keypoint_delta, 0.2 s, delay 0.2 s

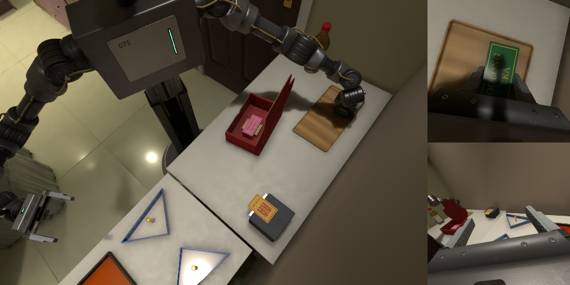R -530 679 115, 98 7 -18, -19 5 -98, 110. L 555 1017 689, 30 88 37, 78 0 -63, 61. Base. Camera 1005, -9 89 45, 99 10 0

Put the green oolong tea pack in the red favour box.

R500500500 L500484500497500502504500497 B500500500
